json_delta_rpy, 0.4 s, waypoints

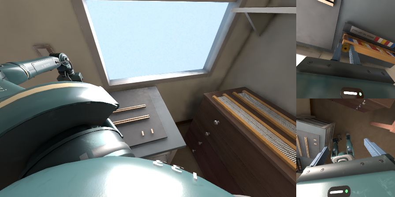R 390 -145 474, 0 0 -100, 0 -100 0, 110. L 101 743 153, 0 0 -100, -92 40 0, 24. Base. Head 47 42. Camera 86 61 552, 51 54 -67, 73 -68 0

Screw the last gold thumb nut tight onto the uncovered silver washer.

{"right": {"position": {"x": 0.2, "y": -0.4, "z": -1.1}}, "left": {"position": {"x": 0.3, "y": 0.3, "z": 0.4}, "rotation": {"roll": -0.4, "pitch": 0.2, "yaw": -52.4}, "grip": 0.01}, "base": {"forward": -0.6, "left": 0.4, "turn_left": 0.0}}
